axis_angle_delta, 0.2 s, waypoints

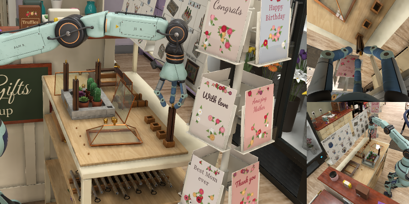R 602 -296 1034, 1 -1 -100, 100 -2 1, 34, tips 0 -25 146, 22 13 146, -22 12 147. Base. Camera 3 -1603 1617, 35 86 -38, 93 -35 7

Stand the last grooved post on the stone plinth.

position: 0.1 -0.1 -2.2; rotation: -0.22 -0.63 -0.75 0.2; gripper: 3.4; thumb: 0.0 0.0 0.0; index: 0.0 0.0 0.0; middle: -0.1 0.0 0.0
base: 0.0 0.0 0.0
